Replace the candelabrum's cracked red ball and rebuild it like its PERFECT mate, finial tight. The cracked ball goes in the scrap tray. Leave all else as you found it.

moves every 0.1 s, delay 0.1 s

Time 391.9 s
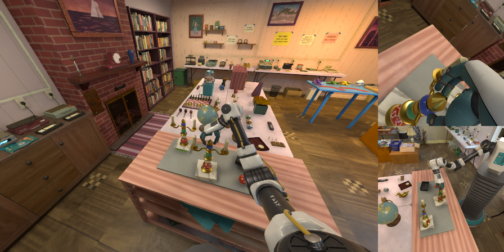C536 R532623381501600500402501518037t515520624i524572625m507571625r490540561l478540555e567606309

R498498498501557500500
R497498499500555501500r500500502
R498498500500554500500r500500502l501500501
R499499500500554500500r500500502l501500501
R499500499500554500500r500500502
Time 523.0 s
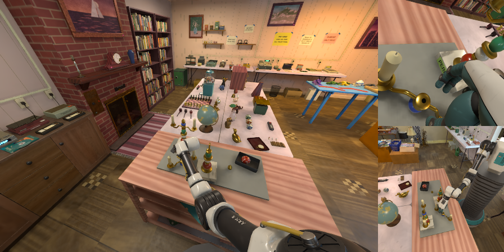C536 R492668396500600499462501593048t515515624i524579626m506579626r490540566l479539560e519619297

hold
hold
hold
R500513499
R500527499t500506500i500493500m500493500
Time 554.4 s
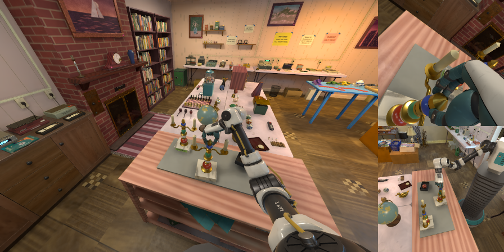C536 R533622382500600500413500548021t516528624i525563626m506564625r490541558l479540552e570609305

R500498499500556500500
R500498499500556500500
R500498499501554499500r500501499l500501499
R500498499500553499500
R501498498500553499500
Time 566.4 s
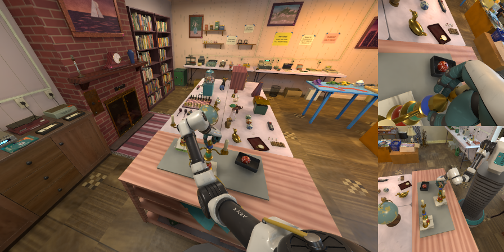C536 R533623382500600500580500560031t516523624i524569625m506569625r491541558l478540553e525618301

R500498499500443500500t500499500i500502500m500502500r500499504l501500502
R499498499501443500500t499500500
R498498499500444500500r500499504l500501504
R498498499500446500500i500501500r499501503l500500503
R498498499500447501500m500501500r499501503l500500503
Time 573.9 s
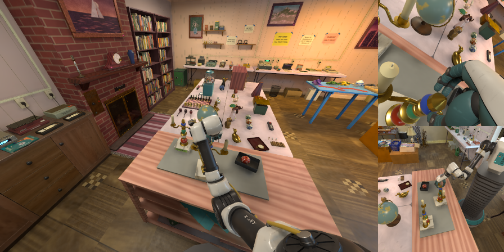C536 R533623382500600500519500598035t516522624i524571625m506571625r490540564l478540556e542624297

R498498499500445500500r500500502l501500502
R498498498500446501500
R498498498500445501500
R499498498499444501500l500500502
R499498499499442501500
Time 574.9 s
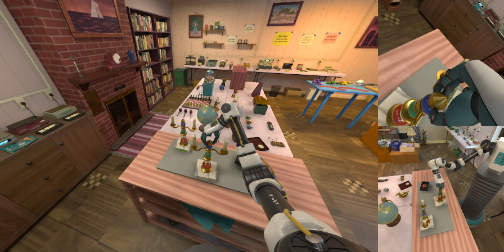C536 R532623381500600500400500490024t515526625i524566626m506564626r490540566l478540560e562603314

Rt500500499i500497500m500494500
R501498497500503499500t500512497i499495498m500496498r500500499l500500499
R501499498500518499500t502523493i499490496m500491495r500500497l500500497
R501499499500534499500t503531489i498486495m500487493l501500497
R501498498500543500500r500500497
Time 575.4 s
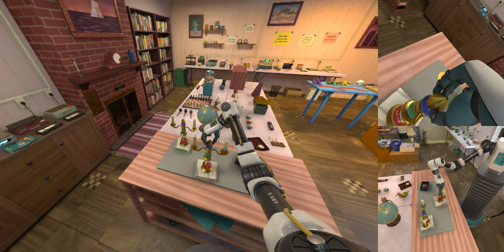C536 R532623381500600500400500502020t514528624i524564625m506563626r490540564l478540558e563604312

R500498498501541500500i497485495m499485493r500500497l501501498
R499498499501527500500t506528490l500500498
Rr500500497l500500498
R499498499500503500500t508528490r500500497l500500498
hold
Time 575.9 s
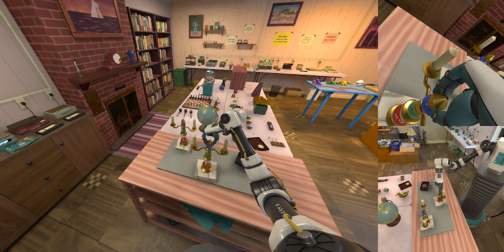C536 R532623382500600500412500547019t512529624i524564625m506563626r490540560l479540555e570610304

R500498499500500500500t508529489r500501497l500501498
hold
hold
R499498499500513500500r499501499l500501498
R500498499500527500500
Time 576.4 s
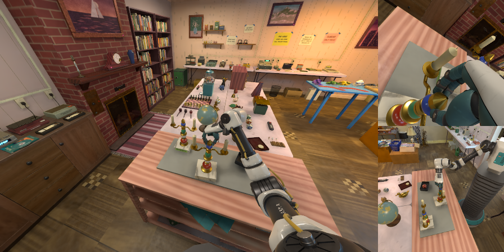C536 R532623382500600500412500548019t514529624i524564625m506562626r490541557l478541552e571610304

R499498498500534500500
R499498499500532500500t507529489r500501499
R499498499501521500500
hold
hold
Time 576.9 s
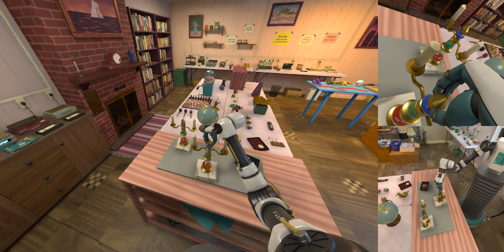C536 R533623382499600500443499582019t514529624i524564625m506562625r490542556l478542551e568617298

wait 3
R498497499
Rt508529489r500501500
hold
hold
R498498499500514500500
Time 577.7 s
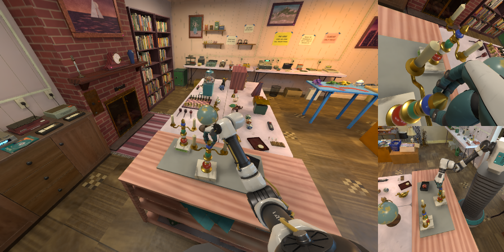C536 R532623382500600500442500582019t514529624i524564625m506562625r490543556l478542551e567617298

R498498499500527500500
R498498499500534500500
R498498499500532499500
R498497499500522499500t510529489
hold
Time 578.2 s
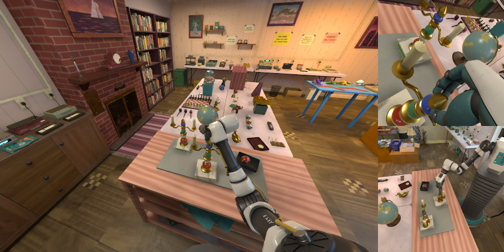C536 R532623382500600500478500598019t513529624i524563625m506562625r490543556l478542551e555622297

hold
hold
Rt506515496i499492498m500493497
Rt499500500i500499500m500499500
Rt500498500i500502500m500502500
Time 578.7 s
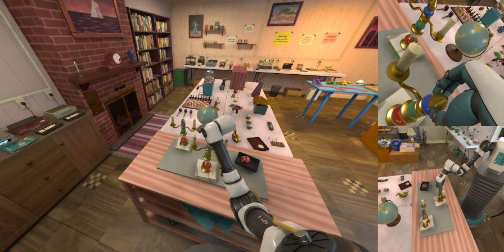C536 R532623382500600500486500599020t513528624i524563626m506562626r490543556l478542551e552623297

Rt500496500i499504500m500504500
R499498498t502492499i500511499m500511499r500499502l500499501
Rt503488499i500513499m500515499r500500504l501498505
Rt502491500i500509500m500511500r500498506l500499504
Rt501496500m500505500r500499503l501498504
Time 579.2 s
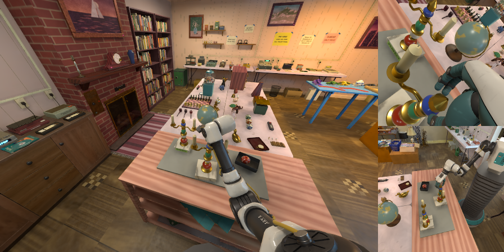C536 R532623382500600500486500599043t514517624i524575625m506576625r490542559l478540553e552623297

Rt500501500r500497504l500499504
Rr500498503l501499504
R499491499500502500500r500499503
R499478499500505500500r500500502
R499462499500507500500l500500501
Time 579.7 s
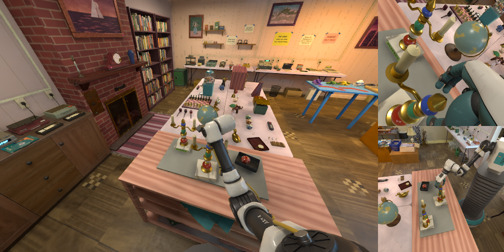C536 R532620382500600500489500599046t515516624i524577625m506578625r490540565l479539559e550622298

R499450499500507500500r500501501
R499448499500506500500
R500455498
R500471498
R500485498
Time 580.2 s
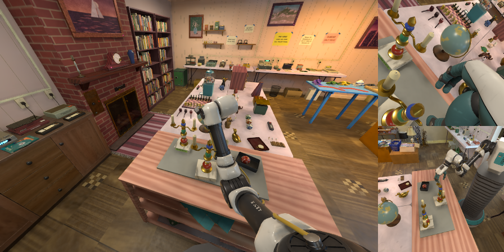C536 R532600382500600500497500600046t515516624i524577625m506578625r490540566l479539559e545614308

hold
hold
hold
hold
hold
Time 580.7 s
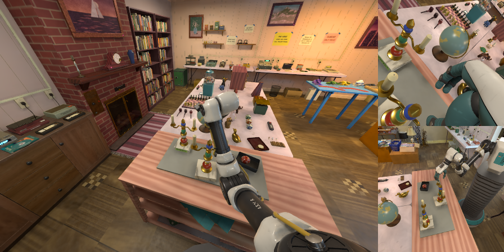C536 R532598382500600500497500600046t515516624i524577625m506578625r490540566l479539559e544612310

hold
hold
hold
hold
hold
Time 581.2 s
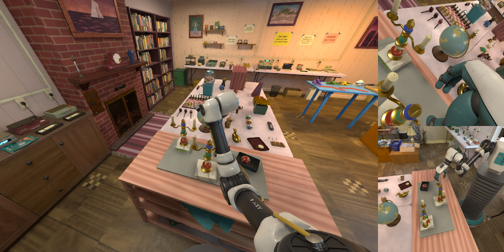C536 R532598382500600500497500600046t515516624i524577625m506578625r490540566l479539559e544612310

done
